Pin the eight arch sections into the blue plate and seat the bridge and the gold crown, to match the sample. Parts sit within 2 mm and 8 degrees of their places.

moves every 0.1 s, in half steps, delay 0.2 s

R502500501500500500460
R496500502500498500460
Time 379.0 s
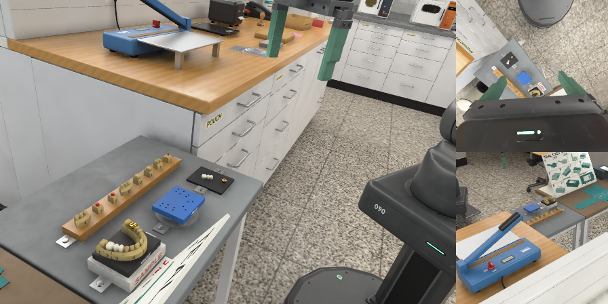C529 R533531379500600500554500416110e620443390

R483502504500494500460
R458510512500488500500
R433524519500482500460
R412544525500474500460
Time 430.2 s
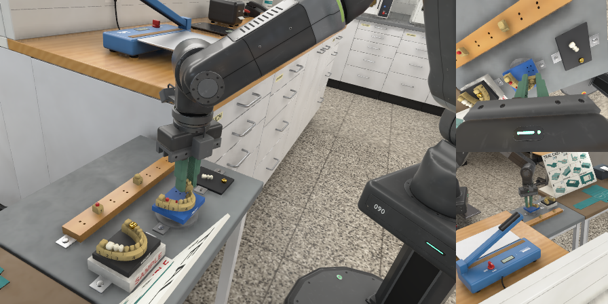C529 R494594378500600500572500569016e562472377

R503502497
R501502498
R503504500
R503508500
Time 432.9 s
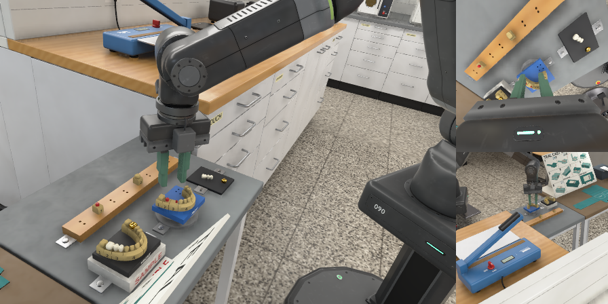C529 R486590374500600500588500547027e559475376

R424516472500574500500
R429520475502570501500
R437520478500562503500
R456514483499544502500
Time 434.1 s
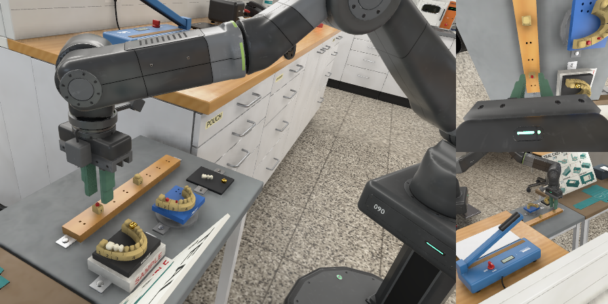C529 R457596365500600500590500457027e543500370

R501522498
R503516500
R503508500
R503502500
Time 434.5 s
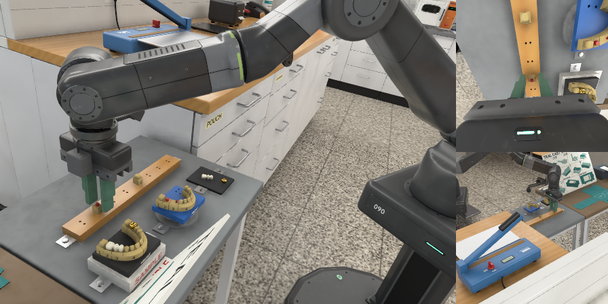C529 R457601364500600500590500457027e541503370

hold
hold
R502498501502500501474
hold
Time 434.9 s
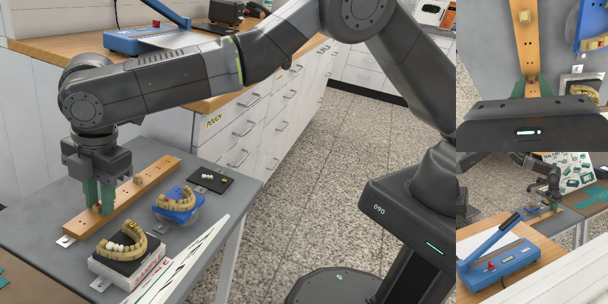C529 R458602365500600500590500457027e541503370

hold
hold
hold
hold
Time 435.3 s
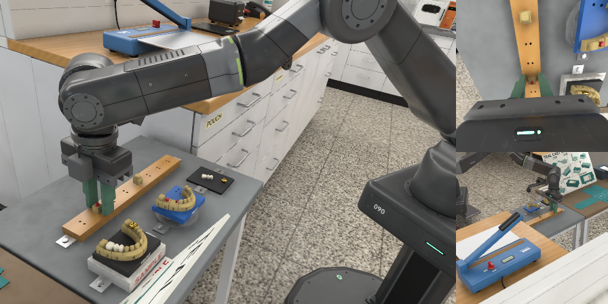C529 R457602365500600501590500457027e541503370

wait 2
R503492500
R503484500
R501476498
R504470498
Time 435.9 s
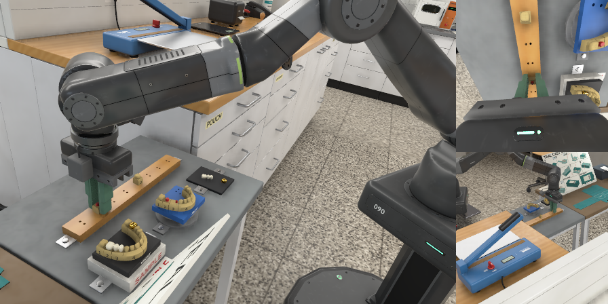C529 R457602365500600501590500457015e541503370

R509462502500492500500
R518460507500482500500
R531464513500464500500
R545470518500448500500
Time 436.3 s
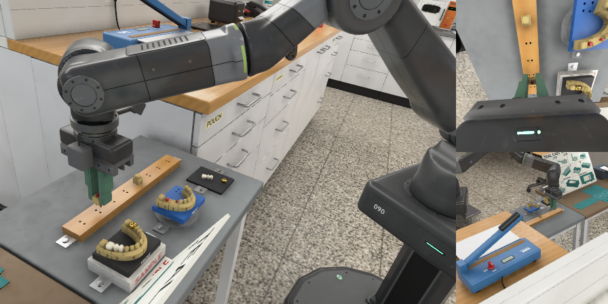C529 R458596365500600501591500459015e543499370

R556476524500438500500
R559484527500432500500
R560492525500430500500
R560496525500430500500
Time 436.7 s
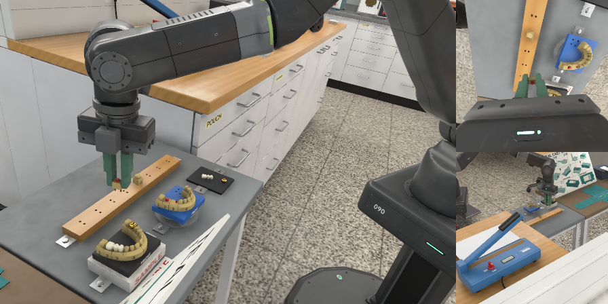C529 R467589369500600500600500494015e549488373

R562496527501430498500
R559498527501430498500
R556498524500434500500
R550500522500440500500
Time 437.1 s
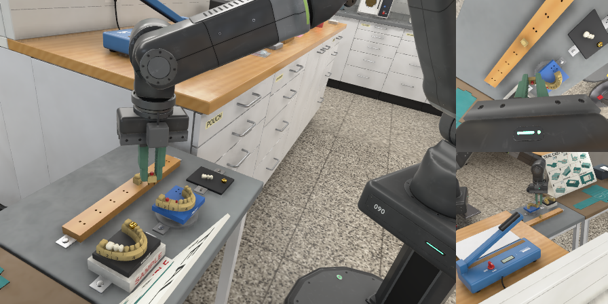C529 R480588375500600500589500546015e557478376

R537504516500458500500
R522510508500476500500
R511516502500488500500
R504516501
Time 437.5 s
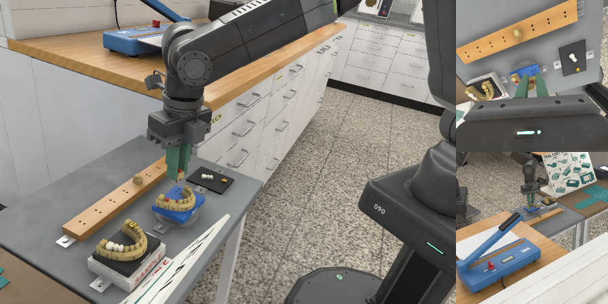C529 R490589379500600500562500579015e562472378

R503512500
R503506500
R503502500
hold
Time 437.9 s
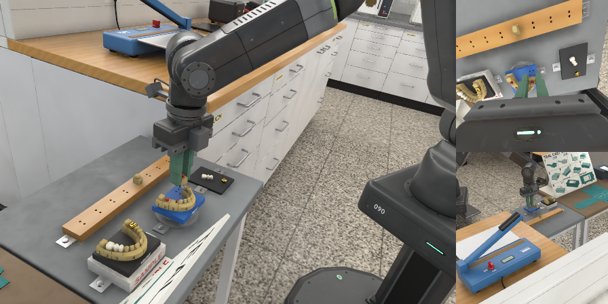C529 R491593380500600500557500582015e561473378

hold
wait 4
R503502500
R503506500500502500500
R503508500
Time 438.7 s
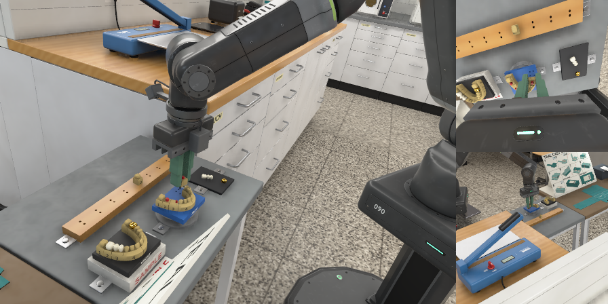C529 R491593380500600500557500582015e561473378

R503506500
R504504498
R504502498
R501502498
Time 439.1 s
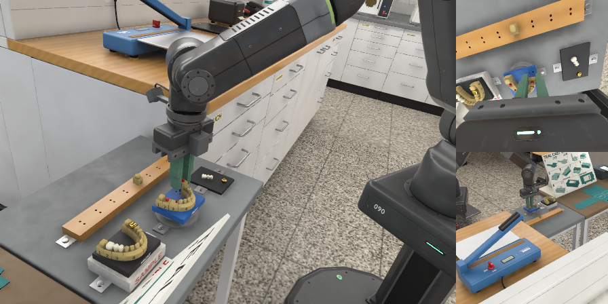C529 R491595380500600500558500581015e560474378

R501502498
R503506500
R503508500
R503510500
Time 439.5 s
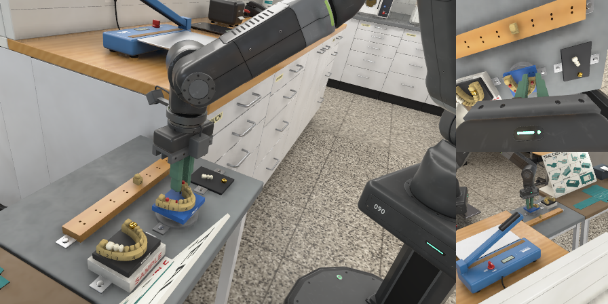C529 R491596379500600500558500581015e560474378

R503508500
R503504500
hold
hold
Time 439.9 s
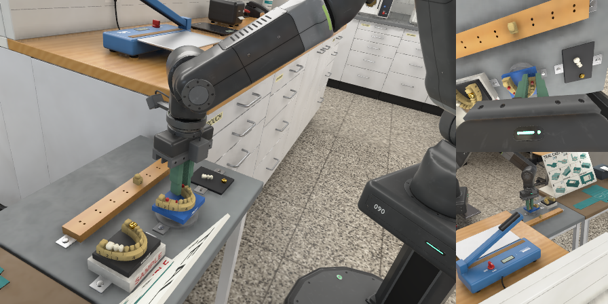C529 R491598379500600500558500581015e559475378

R503500500500500500510
R503500500500500500506
hold
hold
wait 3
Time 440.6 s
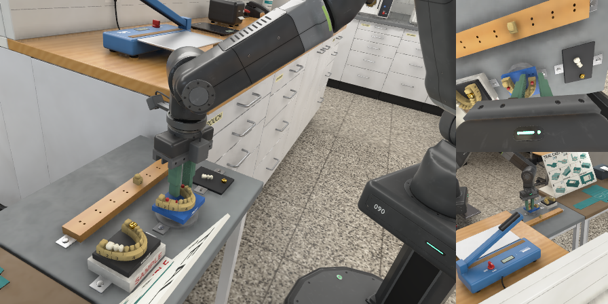C529 R491598379500600500558500581023e559475378

hold
R501492498
R501484498
R503472500
R502464501
R497468503500508500500
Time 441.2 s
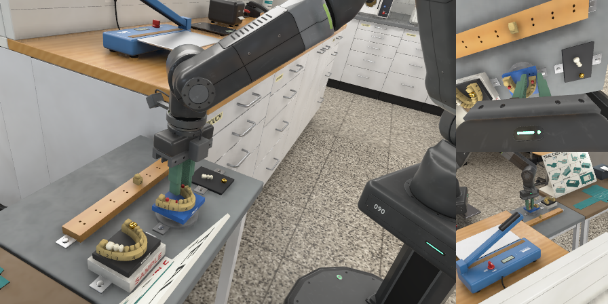C529 R491597379500600500558500581021e559475378

R492480503500518500505
R482490508500536500500
R474494512500552500500
R468496515500564500500
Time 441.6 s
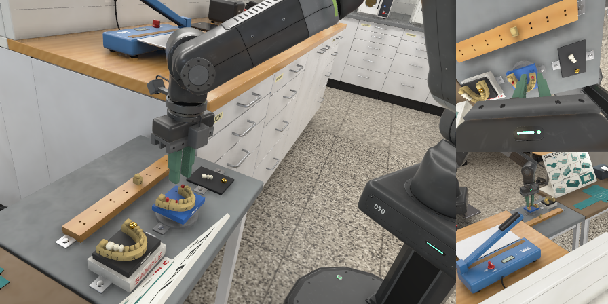C529 R490591380500600500563500577021e562472379

R463498515500570500500
R463500515500572500500
R464504517500572500500
R464510517500570500500
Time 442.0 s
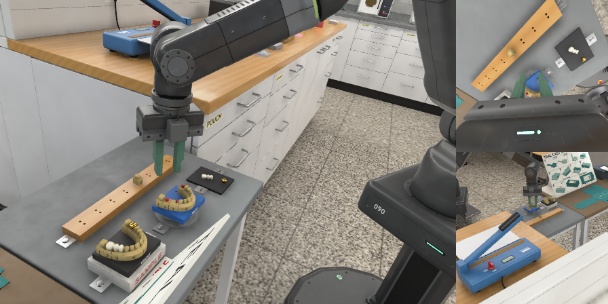C529 R483590383500600500591500541026e558476380

R463518515500570500500
R466520515502566501500
R470516514502560501500
R481508510500544500500
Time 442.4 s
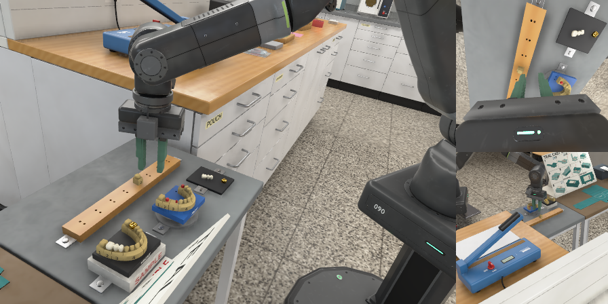C529 R474593387500600500599499488026e552483382

R489502506500526500500
R496498502
hold
hold
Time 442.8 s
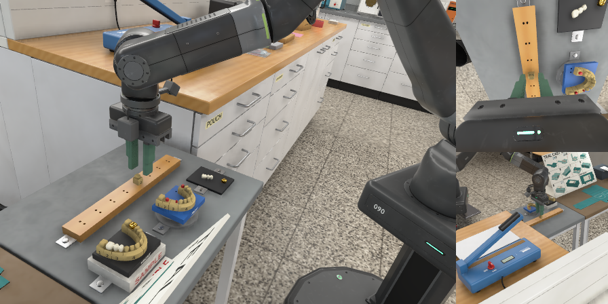C529 R469595389501600500589500455026e548488383

hold
hold
R503510500
R503520500
R501524498
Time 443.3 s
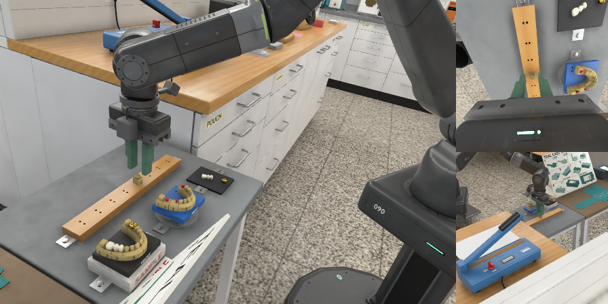C529 R469596389500600500589500455026e548488383

R501522498
R503516500
R503508500
hold
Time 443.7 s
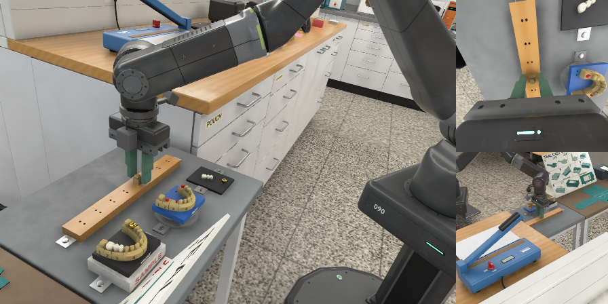C529 R469601389500600500589500455026e546490383

hold
R503498500499502502474
hold
R502498501500500500500
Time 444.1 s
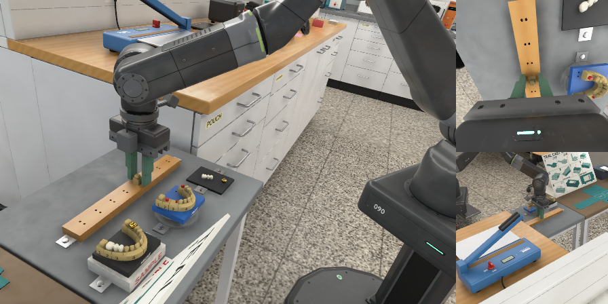C529 R469602389500600500589500455026e546491383

hold
hold
hold
R501492498
R501486498
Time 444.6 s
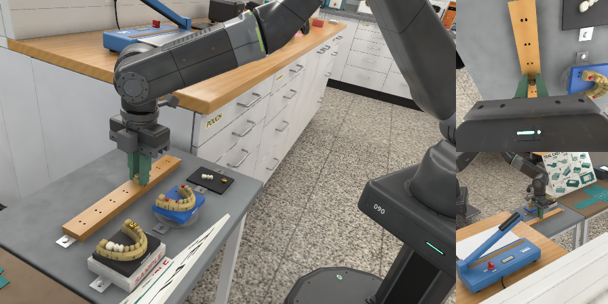C529 R469602389500600500589500454015e546491383

R503476500
R504468498
R505462497500492500500
R508460497500482500500
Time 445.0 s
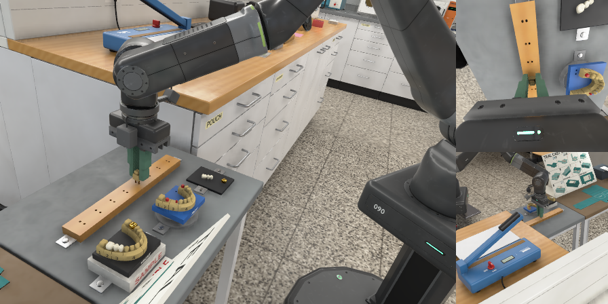C529 R469599389500600500589500454015e546490383

R515464495500468500500
R523468491500452500500
R529478488500440500500
R530484489500436500500
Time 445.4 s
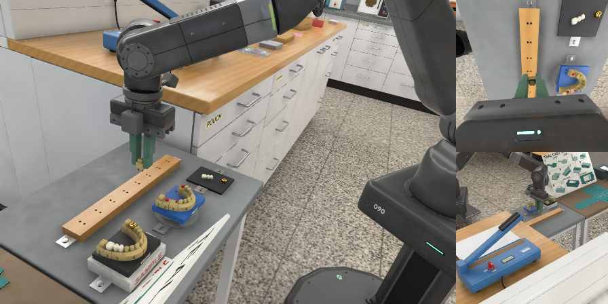C529 R471591388500600500596500472015e550485383

R530492489500436500500
R529496488500434500500
R530498486500434500500
R530496486500434500500
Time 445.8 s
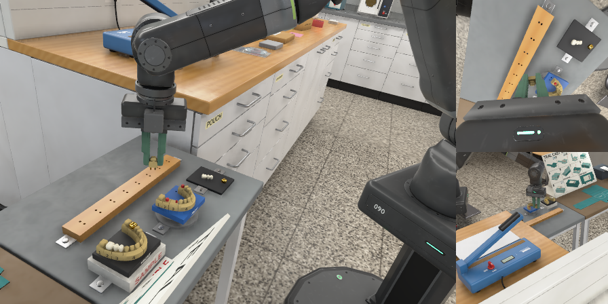C529 R477588386500600500598500520015e554479382

R532498488500434500500
R530498489500436500500
R528498489499440502500
R525500490499444502500
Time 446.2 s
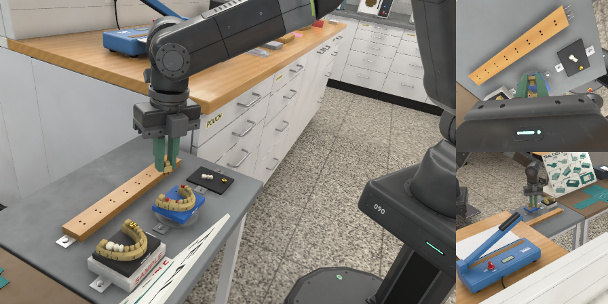C529 R484588383500600500576500565015e558476380

R519504493500460500500
R512510495500478500500
R507516498500490500500
R503516500
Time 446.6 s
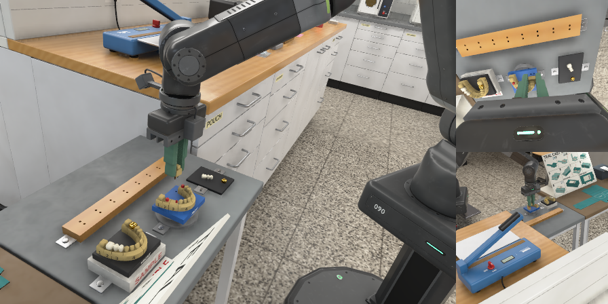C529 R488589381500600500548500587015e561473380

R503512500
R503506500
hold
hold
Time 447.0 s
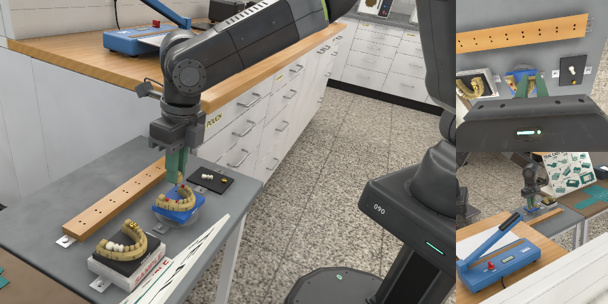C529 R488593381500600500546500589015e560474379

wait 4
R503504500
R503508500
R503508500
R503506500
R504504498
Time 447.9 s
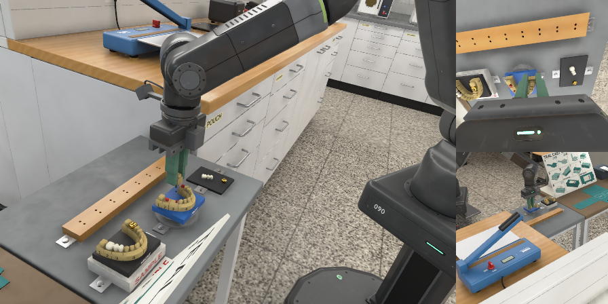C529 R488594381500600500546500589015e559475379

R504502498
R504502498
R501504498
R501506498
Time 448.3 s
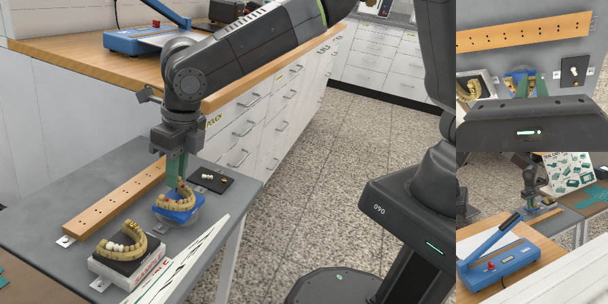C529 R489595381500600500546500589015e559475379

R503506500
R503508500
R503508500
hold
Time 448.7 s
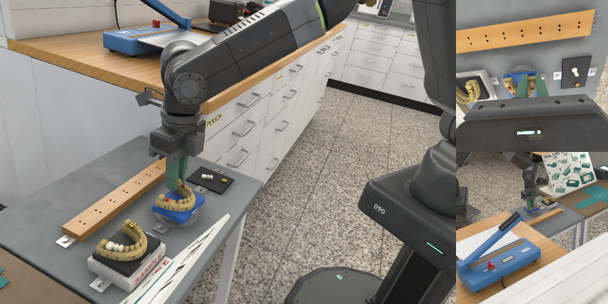C529 R489597381500600500546500589015e558476379

R503502500
hold
hold
R503502500500500500510
R503502500500500500506
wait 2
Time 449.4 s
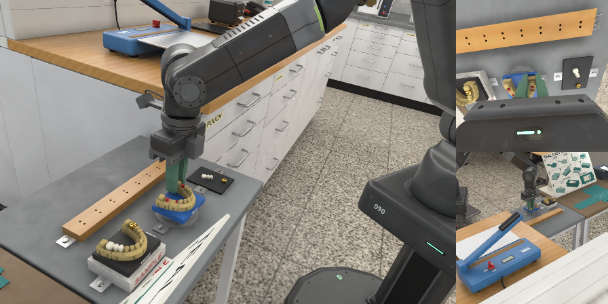C529 R489598381500600500546500589015e557477379

hold
hold
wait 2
R501490498
R501482498
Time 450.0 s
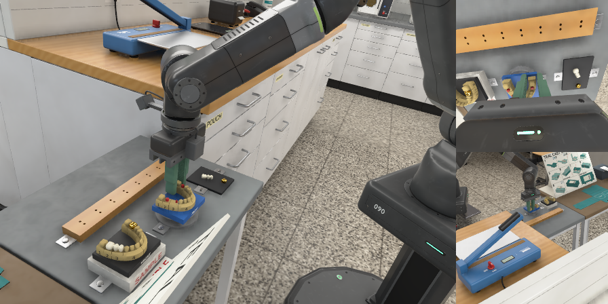C529 R489598381500600500546500589021e557477378

R503472500
R502464501500502500500
R503470503500508500500
R506482505500518500503
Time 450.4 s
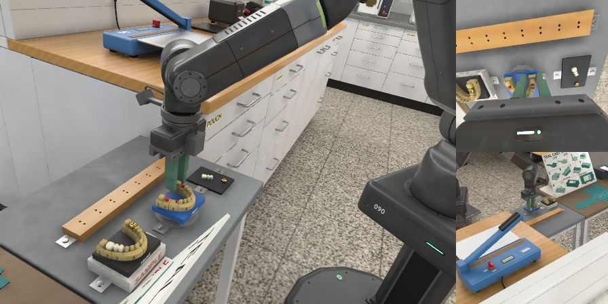C529 R489595381500600500546500589021e559475379

R511490512500538500500
R514492517500556500500
R516496519500568500500
R516498522500574500500
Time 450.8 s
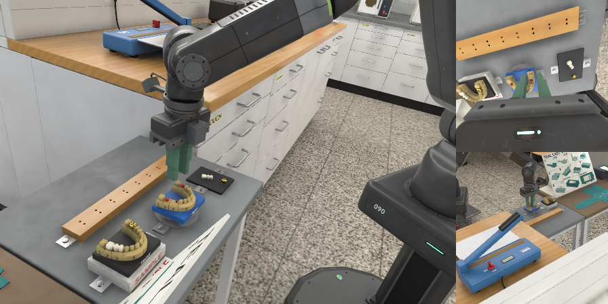C529 R490590382500600500560500580024e561473380

R517498523500576500500
R517496523500576500500
R516498522500574500500
R516500522501574498500
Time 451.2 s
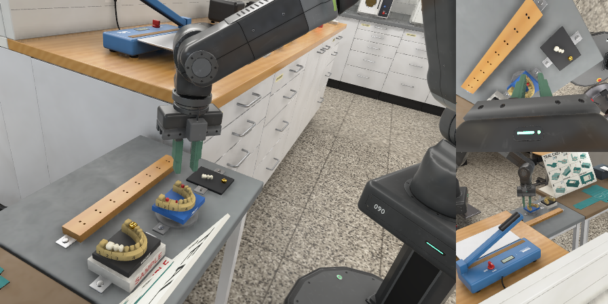C529 R493590387500600499593500537024e563471382

R517500523501576498500
R517502523500576500500
R517508523502574501500
R519514521500574500500
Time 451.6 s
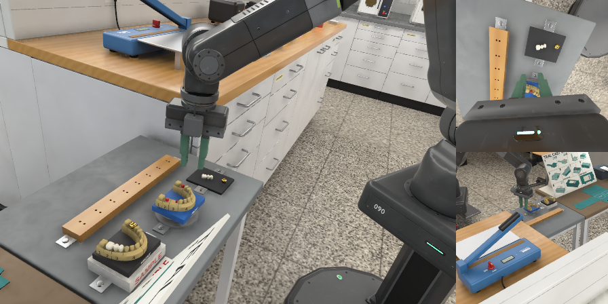C529 R496590392500600500598500481024e564469385

R517520520500576500500
R516526522500576500500
R517528523500576500500
R517524523500574500500
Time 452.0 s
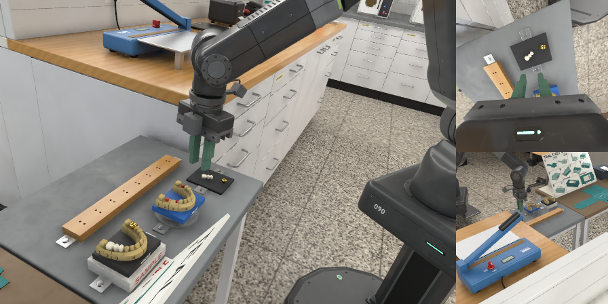C529 R499594397500600500572500430024e564469387

R517520520500570500500
R516514519500564500500
R511508512500546500500
R508502507500526500500
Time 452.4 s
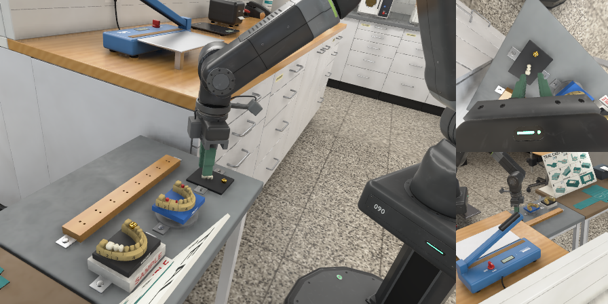C529 R503599402500600500524500403024e562470390

hold
R503498503502502501500
hold
R501498498500500500500
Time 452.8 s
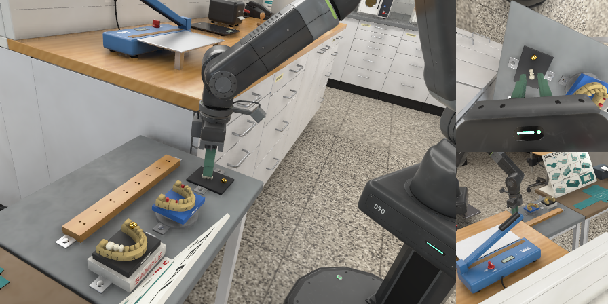C529 R504601404500600500500500400024e562471391

hold
hold
R503504500
R503512500
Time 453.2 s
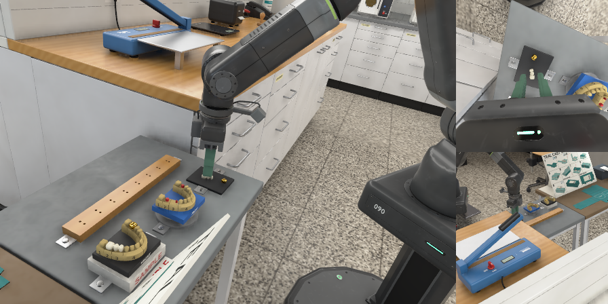C529 R504601404500600500500500400024e562471391

R503514500
R503510500
R503508500
R503506500
